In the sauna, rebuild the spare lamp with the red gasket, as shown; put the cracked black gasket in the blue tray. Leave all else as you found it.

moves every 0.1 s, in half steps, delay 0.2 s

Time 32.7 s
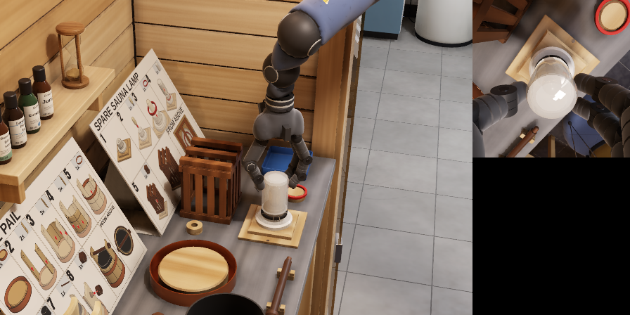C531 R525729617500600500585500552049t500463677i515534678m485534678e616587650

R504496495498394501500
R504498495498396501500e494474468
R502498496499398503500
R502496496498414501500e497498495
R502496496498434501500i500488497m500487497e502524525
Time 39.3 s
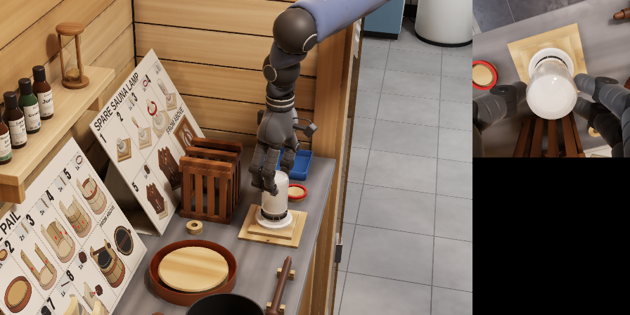C531 R526729617500600500461500408049t500463676i515534678m485535678e617608666

R501496494499400503500e501476487
R502496496500400500500
R501496494500400500500
R501496494498400501500e498476485
R501496494498398501500
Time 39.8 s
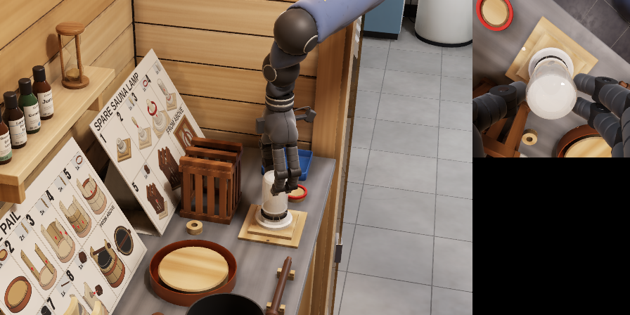C531 R526729617501600500549500413049t500462676i515534678m485534678e617602662

R501496494499396503500
R501496494499396503500e500476481
R501496494498396501500
R501496494500396500500e494472475
R501496494500396500500
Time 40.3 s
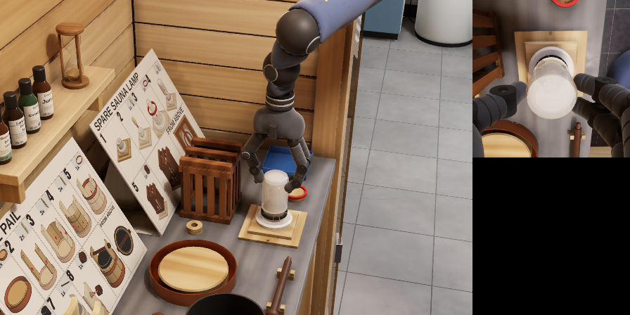C531 R525729617500600500599500487049t500462676i515534678m485534678e617594657

R503496493500396500500e496472474
R503496493498396501500
R501496494498396501500e497472473
R502496496498396501500
R503496493499396503500
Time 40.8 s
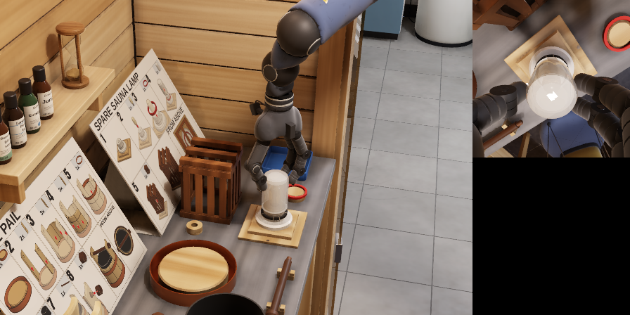C531 R525728617500600500569500573049t500463676i515534678m485534678e616585649

R501496494499394503500e493474471
R502494496498400501500
R502490496500420500500e498502501
R501488497500444500500e506522527
R502490499498472501500
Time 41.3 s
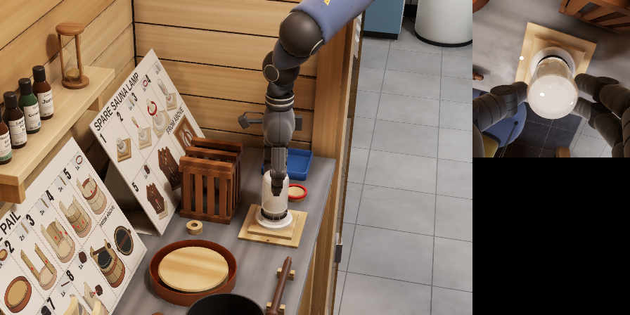C531 R526728617500600501488499599049t500463676i515535678m485535678e615579643

hold
hold
Ri500489497
R500492496500502500500
R501476497500506500500e506514517
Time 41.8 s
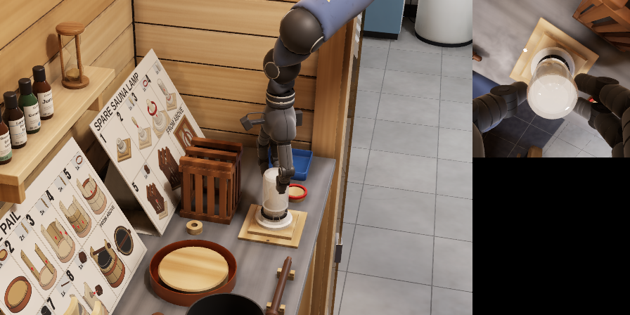C531 R526727617500600500475500597049t500463676i515535678m485535678e616581646

R501452497500512500500e517522534
R502426499502520499500e526532548
R498414494502526499500e520538546
R492428477502530499500e502542537
R486456459499530498500e479532511
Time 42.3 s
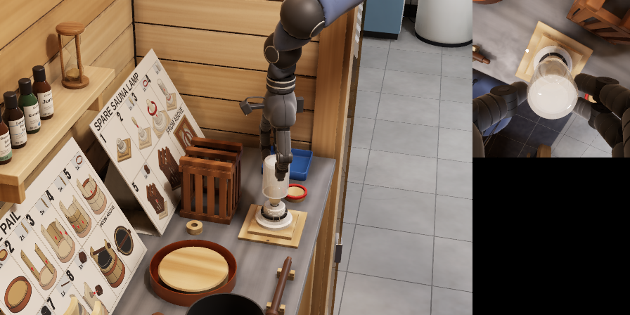C531 R526714616499600500488500599049t500463676i515535678m485535678e622586655

R481498441501532497500
R479528430502534499500
R478544429502536499500
R480548432500536500500
R481558436498536501500
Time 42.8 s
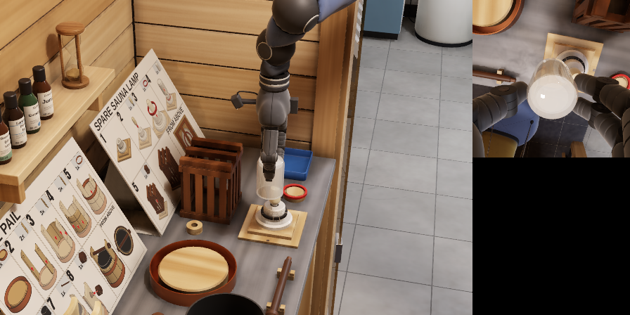C531 R520714602500600501518499598049t500463676i515535678m485535678e612593653

R482566442498534501500
R489580457500532500500
R493582471500526500500e459556495
R498572485501516502500
R500552493
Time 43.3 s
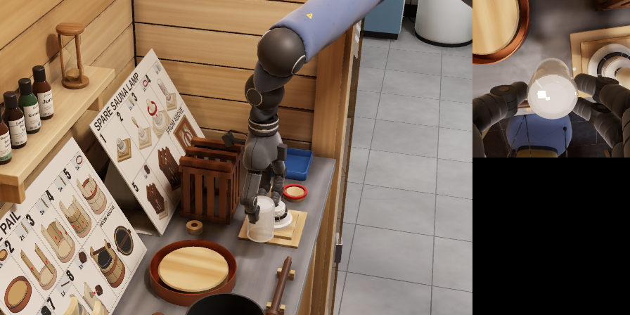C531 R516734590501600500546499589049t500463676i515535678m485535678e599607650

R502534496
R502518499498500501500
R502506499
hold
hold
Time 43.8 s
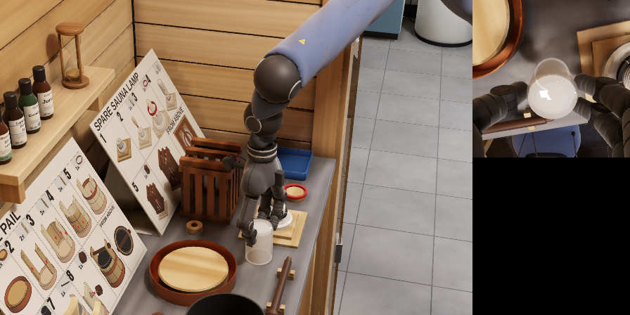C531 R516743589500600500549500587049t500463676i515535678m485535678e596612650

R501498497t500509498i500493498m500492498
R501498497500502500500t500502500i500498500m500498500
Rt500499500i500501500m500501500
R501496497500504500500t500498500i500502500m500503500
R500486500t500497500i500504500m500504500
R501470502t500495500i500506500m500506500
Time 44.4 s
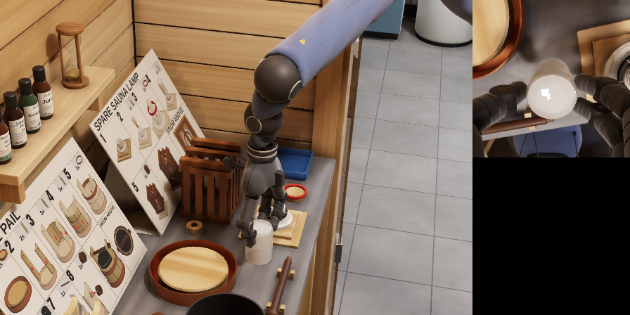C531 R516743589500600500550500587052t500461677i515536678m485536678e596613651

R503444505500504500500t500491500i500510500m500509500
R507424515500508500500t500493500
R514416536502512499500e543456515
R520420558502514499500e554458525
R527442580502514499500e561476540
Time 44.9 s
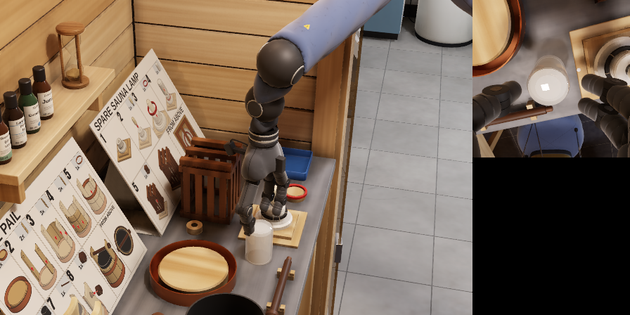C531 R517731592500600499554501584071t500452677i515546678m485546678e603605653

R531472589500514500500e559498548
R529516583499514498500e543520546
R523552566502514499500
R514582541502514499500
R508594516502512499500
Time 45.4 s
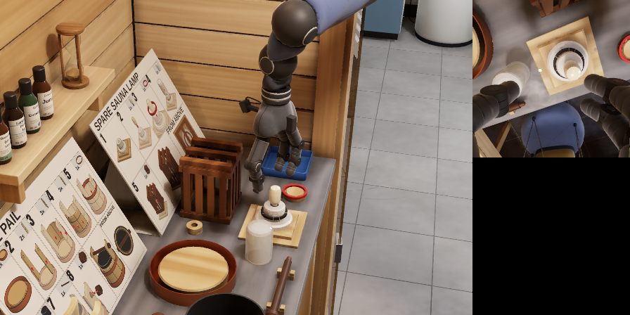C531 R524724613500600499564501577072t500452677i515547678m485547678e616605664

R505586504
R503568498501502502500e483540506
R503544498
R502528496
R501512497
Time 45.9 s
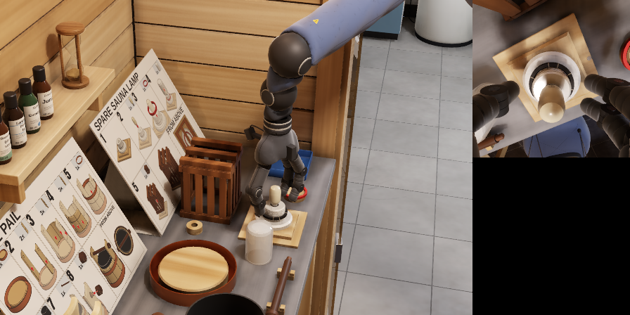C531 R526746617500600500569500572072t500452677i515547678m485547678e613616667

hold
hold
hold
Rt500505500i500495500m500495500
hold
Rt500505500m500495500
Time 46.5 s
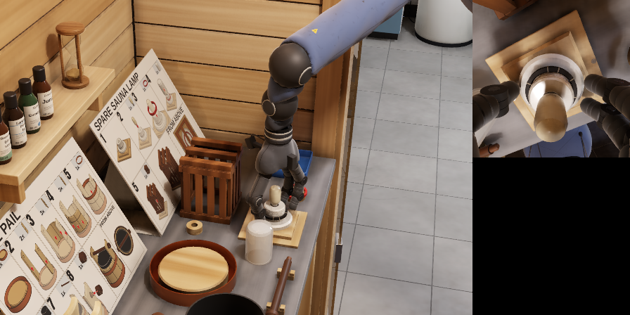C531 R526748617500600500569500572071t500453677i515546678m485546678e612617667

Rt500505500i500495500m500495500
Rt500505500m500495500
Rt500505500i500496500m500495500
Rt500505500i500496500m500495500
Rt500501500i500496500m500495500
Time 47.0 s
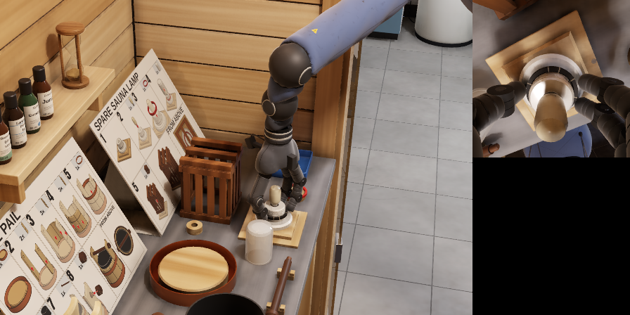C531 R525748617500600500569500572055t500461677i515539678m485538678e612617667

Ri500496501m500499500
Rt500503499i500499500m500498499
Rt500507498i500498499m500496499
Rt500510498i500495499m500494499
R502490499
R502476499500502500500i500494499m500494499
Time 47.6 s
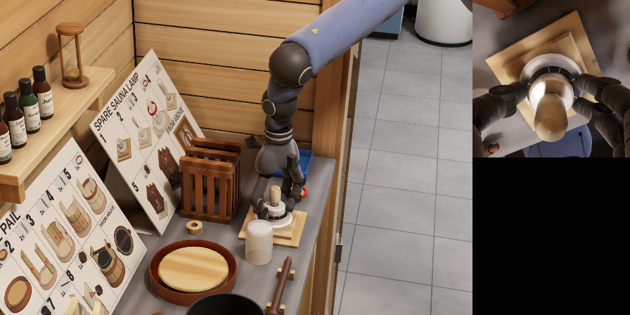C531 R525748617500600500569500572052t500462676i515537678m485537678e612617667

R502462499
R501450497502502499500i500495499
R501434497503504501500
R499416498501506502500
R501404509501508502500e527452494
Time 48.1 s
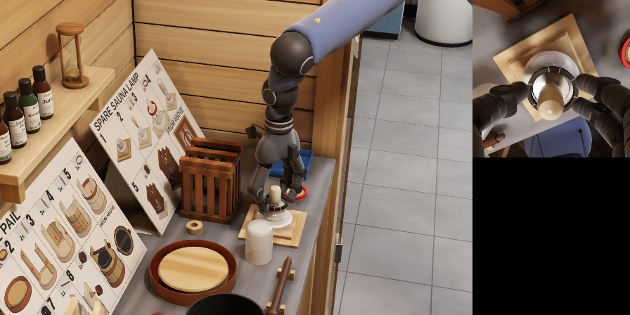C531 R526739617500600501571500571051t500462677i515537678m485536678e615612666

R504404521503510501500e532450494
R509426544504510500500e535464504
R511464569504510502500e539492520
R514502588504510502500e538512530
R517530594506510501500e533526533
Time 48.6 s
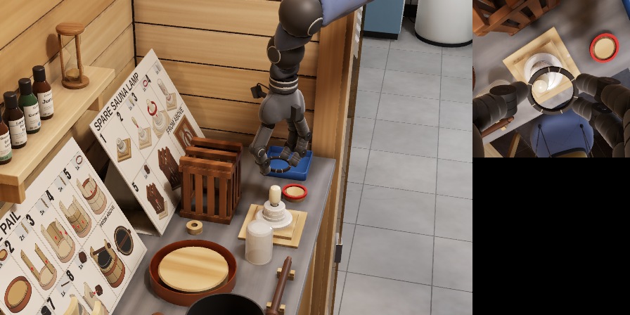C531 R527719626498600503577500564051t500462677i515537678m485536678e625602668

R517542594507510503500e531532534
R518546591507512503500e529534534
R518546591508510505500e531536534
R516546589506510506500e529536531
R516546589506510506500
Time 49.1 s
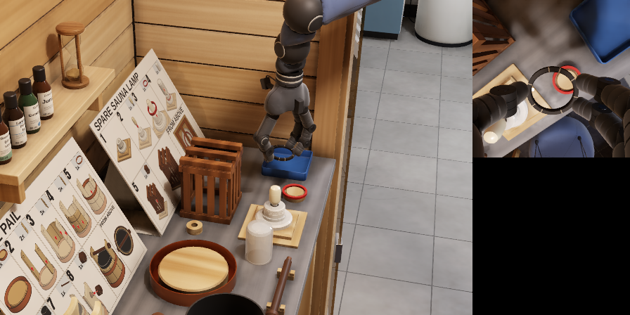C531 R531730652496600507582499557051t500462677i515537678m485536678e634609676

R518546591506508506500
R517542586508506505500e531560537
R514538579e527564535
R512530559504502502500e519544523
R507520541504500502500
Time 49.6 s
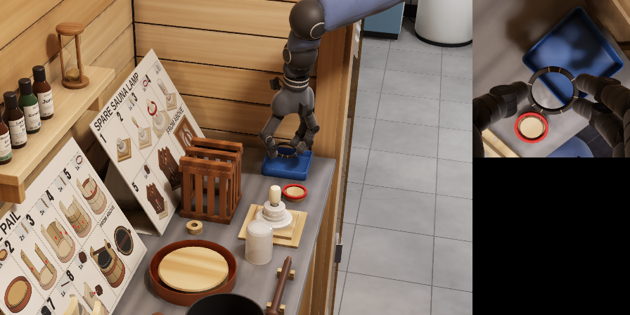C531 R535742675493599511586500551051t500463677i515537678m485536678e642621685

R504506521
R503500508
R502498499
hold
hold
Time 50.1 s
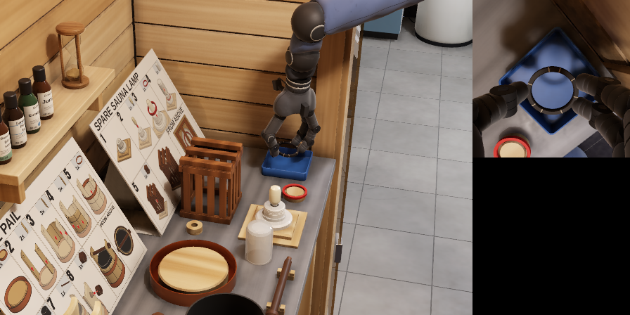C531 R536745681492599513586500551051t500463677i515537678m485536678e644623686

R496516498502492499500
R492534498502486499500e486532504
R493542500502488499500e488552510
R497534499e495546510
R501518497
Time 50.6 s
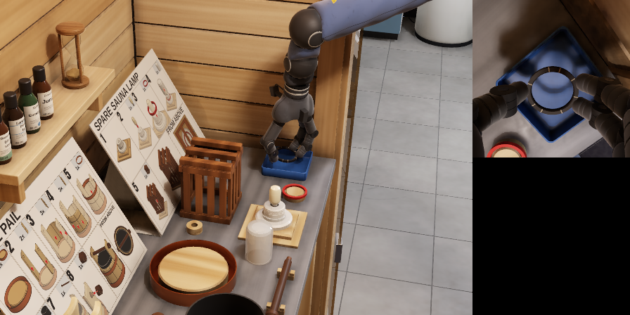C531 R535751682492599513582499557051t500463677i515537678m485536678e642628687

hold
R501496497
hold
hold
hold
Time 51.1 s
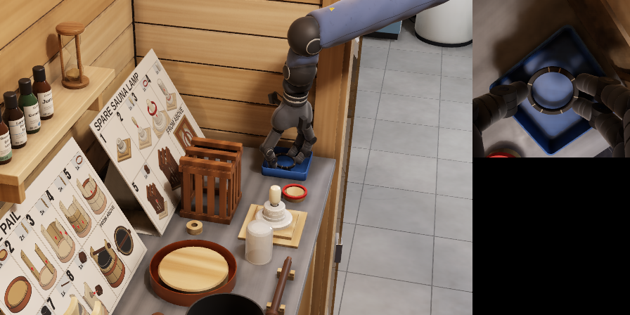C531 R535754681492599513582499558051t500463677i515537678m485536678e642631688

hold
R502496499
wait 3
Rt500504499i500497499m500497499
R501496497500502500500t500501500i500499500m500499500
Rt500498500i500501500m500501500
R501494497500502500500t500497500i500503500m500503500
R501488497t500496500i500504500m500504500
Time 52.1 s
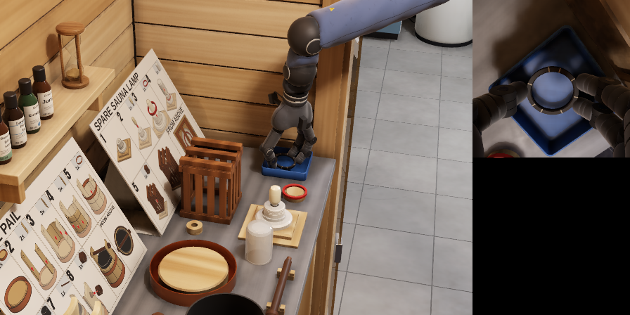C531 R535754682492599513582499557053t500461677i515537678m485537678e642631688

R501478494t500493500i500508500m500508500
R503468482497500499500i500506500
R505460466496502498500
R508462442492512495500
R513470420490522495500
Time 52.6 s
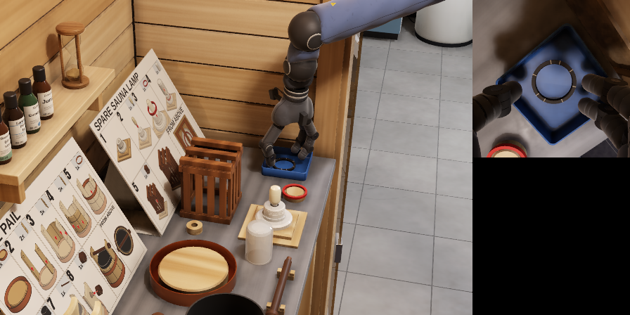C531 R535749678493599512583500556068t500454677i515545678m485545678e643629687

R515482408488530496500
R515492408488532496500e482504495
R513500416490528495500
R510500427491522494500
R509500447492514495500
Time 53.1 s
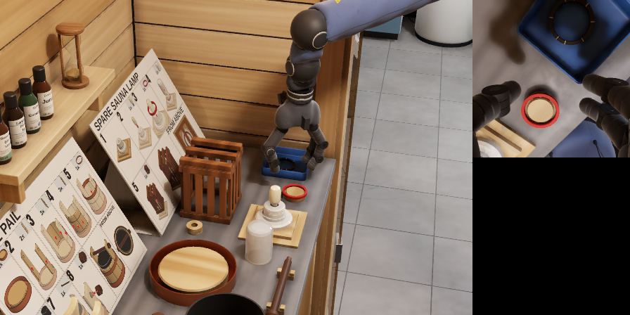C531 R539745657498600504594501535069t500453677i515545678m485545678e640628686

R507500462493508497500
R506500480
hold
hold
hold
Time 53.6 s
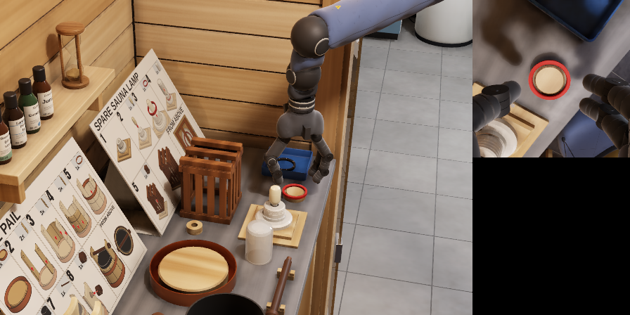C531 R540746648500600500596500528069t500453677i515545678m485545678e638629685

R499518498
R496540498
R497548499
R499538498
R501520497
R502504496
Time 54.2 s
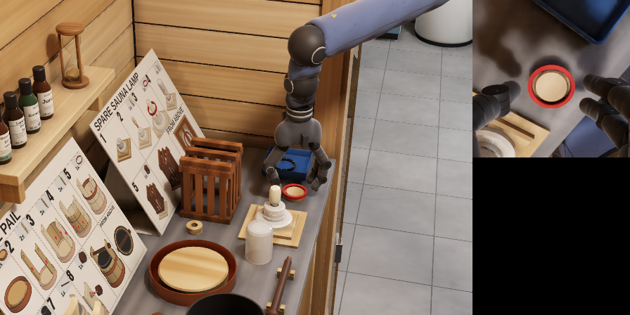C531 R539754649500600500596500528069t500453677i515545678m485545678e635634686

hold
hold
Rt500504500i500496500m500496500
Rt500505500i500495500m500495500
Rt500505500m500495500
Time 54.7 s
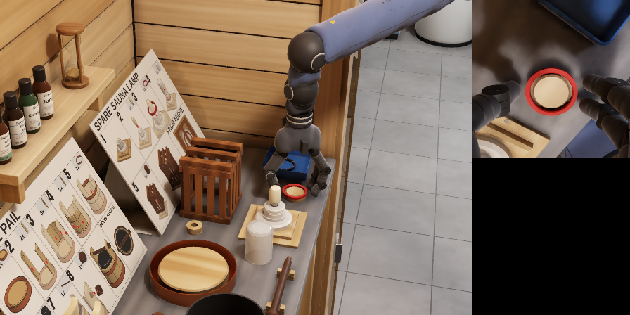C531 R539756649500600500596500528068t500454677i515545678m485545678e636634686

Rt500505500i500495500m500495500
Rt500505500i500495500m500495500
Rt500505500i500495500m500495500
Rt500505500i500495500m500495500
Rt500502500i500499500m500499500
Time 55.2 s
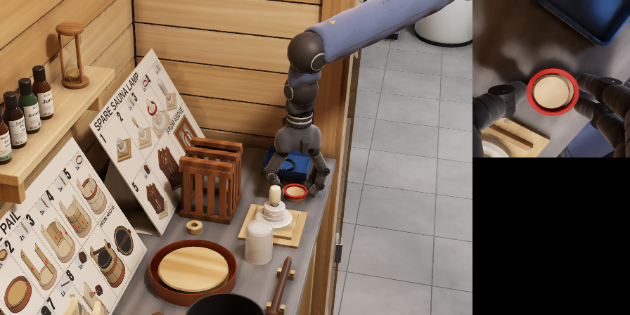C531 R539756649500600500596500528053t500462677i515537678m485537678e636634686

Rt500504499i500498500m500497500
Rt500508498i500495499m500495499
R501494497t500509498i500494499m500494499
R500480496t500509498i500493498m500492498e501486497
R498460494e501476494
R493432481i500493499
R486416466m500493499
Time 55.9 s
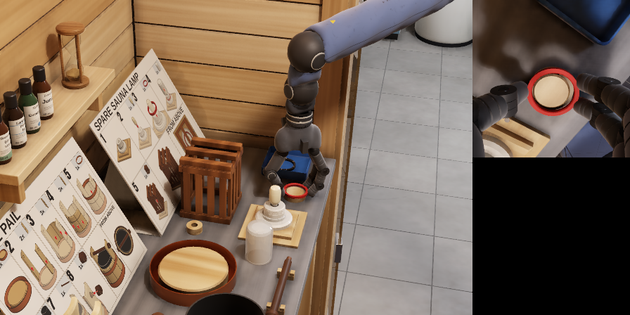C531 R539754648500600500596500528051t500463677i515537678m485537678e636631685

R476414447e471434466
R471422433e460428456
R467428422e455442455
R466436420
R467444422e450464456
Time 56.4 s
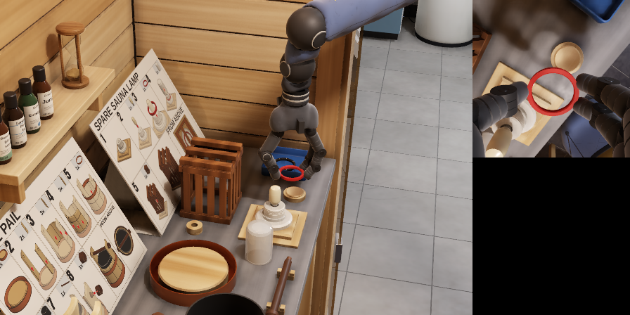C531 R534734637500600500596500528051t500463677i515537678m485537678e629616677

R470460427e454452451
R476498440e458474460
R482536457e462512481
R493566478e471538499
R498570494e479548508
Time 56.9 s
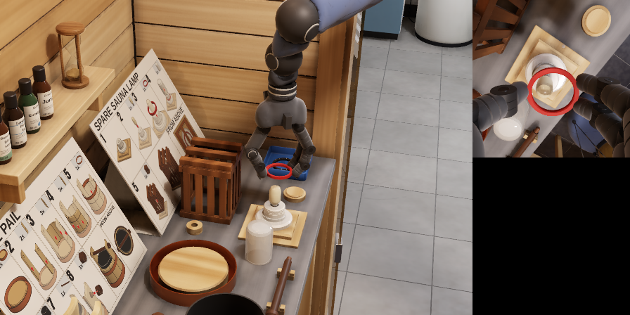C531 R526727619500600500596500528051t500463677i515537678m485537678e618609667

R503558498e486556516
R502536496e492544514
R501516497
hold
hold
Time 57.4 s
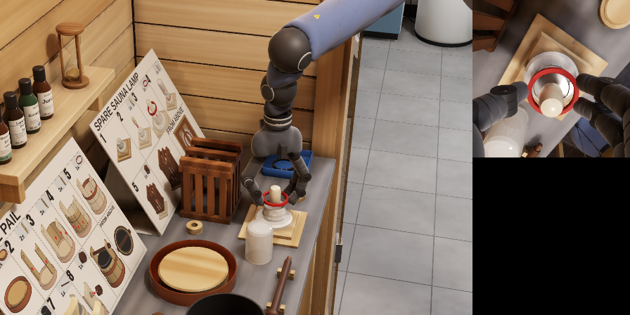C531 R525741617500600500596500528051t500463677i515537678m485537678e614618669

hold
R501500497
R500504496
R500508496
R501508497
R501508497
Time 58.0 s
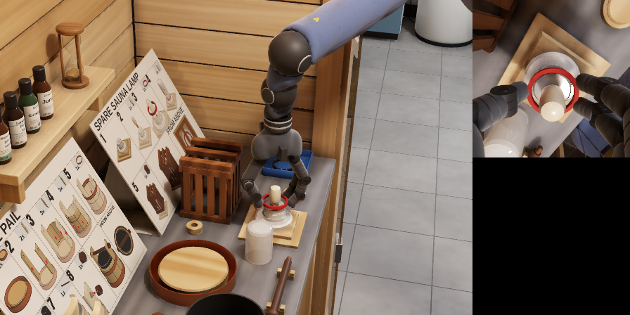C531 R525742617500600500596500528051t500463677i515537678m485537678e614619669

R501508497
R501508497
R502508499
R502508499
R501508497
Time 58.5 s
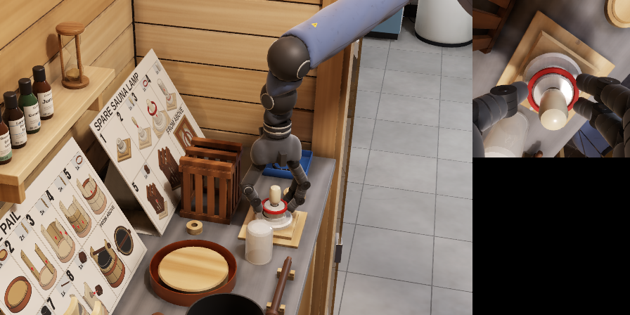C531 R525745617500600500596500528051t500463677i515537678m485537678e613621669

R501508497
R501508497
R502508499
R501508497
R501498497
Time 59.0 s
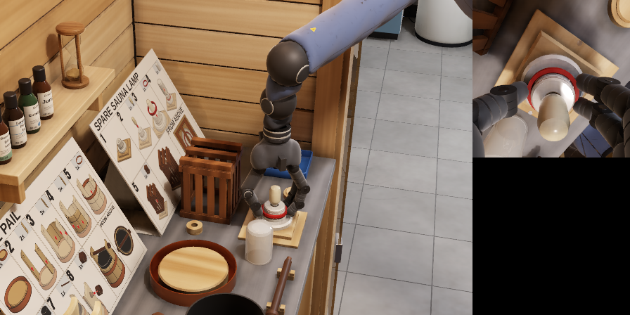C531 R525748617500600500596500528051t500463677i515537678m485537678e613623669

hold
hold
hold
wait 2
Rt500507499i500494499m500494499
R501498497500498500500t500503500i500498500m500498500
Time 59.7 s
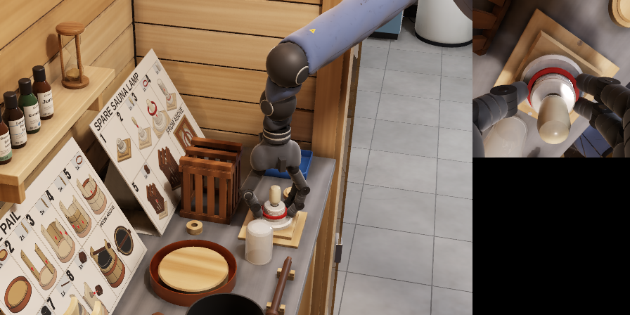C531 R525748617500600500596500528051t500463677i515537678m485537678e612623669

Rt500499500i500501500m500501500
R501496497500498500500t500498500i500502500m500502500
R502484499t500497500i500503500m500503500
R502468496t500497500i500504500m500504500
R504446488501496502500t500492500i500508500m500508500
R509432477501492502500
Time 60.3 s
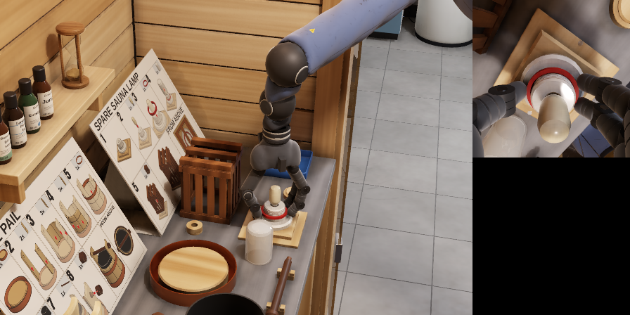C531 R525747617500600500596500529057t500460677i515539678m485539678e613621669

R515436467500480500500
R520454457499470498500
R517474449499464498500e494472483
R512486448500462500500e485482481
R501492450500462500500e479488478
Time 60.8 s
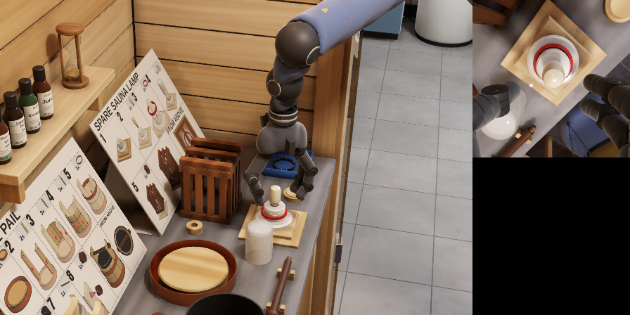C531 R528733610500600500590500544071t500452677i515546678m485546678e615612666

R490494452500462500500
R479494456500462500500
R470492457500464500500
R464492459500464500500
R461494461500464500500
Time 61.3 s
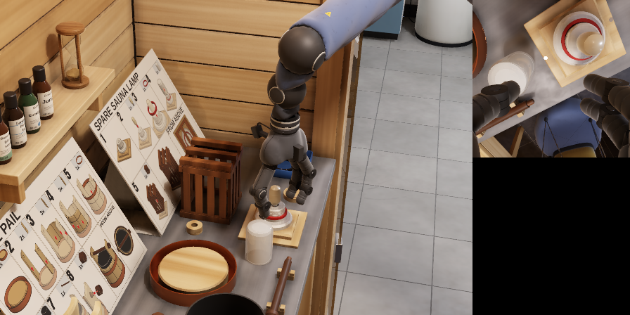C531 R526732598500600500569500572071t500452677i515546678m485546678e607609659

R462496467500472500500
R469496474498480501500
R483496487
hold
R501496497501500502500
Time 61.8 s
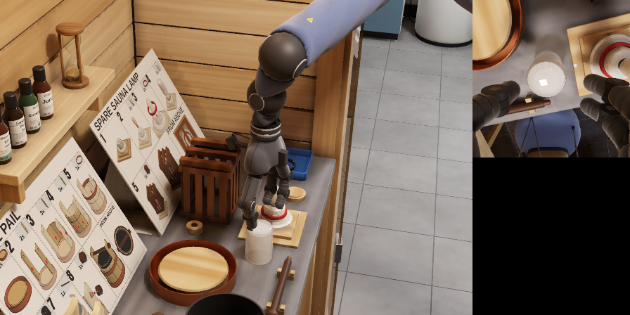C531 R517731590500600500549500587071t500452677i515546678m485546678e600608651

hold
R501500497t500501500i500499500m500499500
R501512497t500504499i500497500m500497500
R501526497t500501500i500499500m500499500
R501540497t500503500i500497500m500497500e486524500
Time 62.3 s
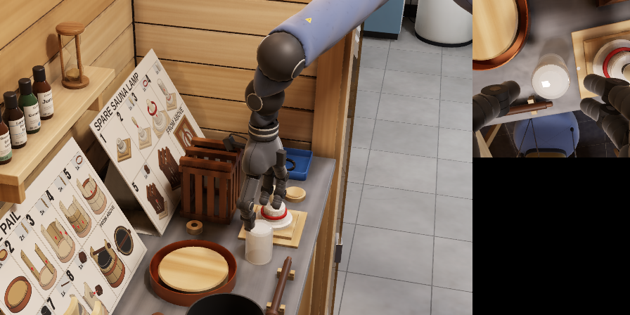C531 R516732590500600500548500588071t500453677i515546678m485546678e599608651

R501548497t500499500i500500501m500499500
R502540499i500501500
R502528499t500499500i500501500m500501500
R502512499
hold
